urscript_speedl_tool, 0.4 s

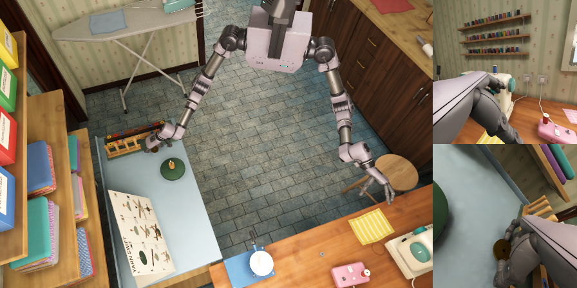R -402 1568 977, -6 98 21, -94 1 -33, 25, tips 16 18 108, 23 74 109, 5 44 74, -11 40 66, -27 38 60. L 705 1279 531, -10 71 -69, -81 35 48, 96, tips 15 12 123, 26 -105 124, 5 -106 125, -16 -106 122, -40 -102 103. Base. Camera 1573, -1 84 54, 100 1 0

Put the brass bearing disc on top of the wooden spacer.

speedl(in_tool([0.000, 0.000, 0.000, 0.00, 0.00, 0.00]), a=5) # right
rq_move(231) # right
set_thumb([0.001, 0.006, -0.002]) # right
set_index([-0.001, -0.009, -0.004]) # right
set_middle([0.000, 0.002, -0.010]) # right
set_ring([0.000, 0.000, -0.011]) # right
set_little([0.000, -0.001, -0.008]) # right
speedl(in_tool([0.000, 0.000, 0.000, 0.00, 0.00, 0.00]), a=5) # left
rq_move(0) # left
set_thumb([0.000, 0.000, 0.000]) # left
set_index([0.000, 0.000, 0.000]) # left
set_middle([0.000, 0.000, 0.000]) # left
set_ring([0.000, 0.000, 0.000]) # left
set_little([0.000, 0.000, 0.000]) # left
set_base([0.000, 0.000, 0.000])
